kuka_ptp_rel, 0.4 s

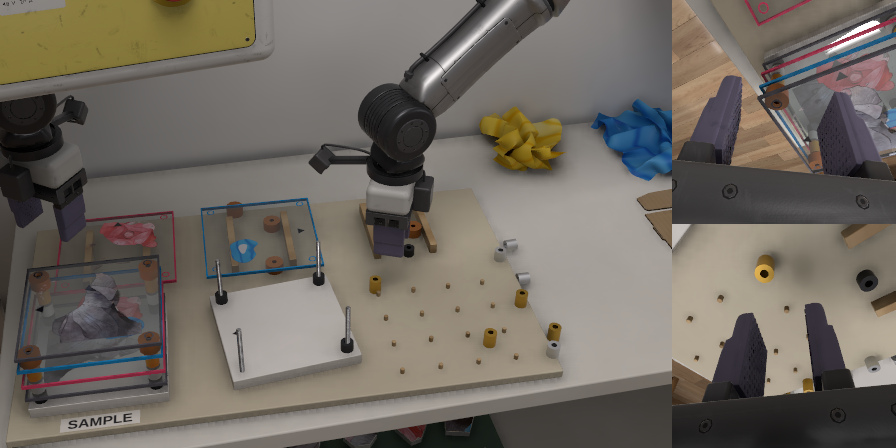R joints 33 72 -121 129 3 -55 40, 73 -337 896, 0 0 -100, 84 -54 0, 31. L joints 17 31 -83 133 22 -103 44, 164 76 965, 0 0 -100, -71 -71 1, 56. Torso joints 634. Base. Camera -801 46 1628, 76 -26 -60, -33 -94 0

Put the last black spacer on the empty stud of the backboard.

R: PTP_REL {A1 6.02, A2 1.23, A3 -0.09, A4 -8.21, A5 9.25, A6 9.55, A7 -16.05}
L: PTP_REL {A1 0.03, A2 -0.03, A3 0.02, A4 0.02, A5 0.03, A6 -0.05, A7 0.00}
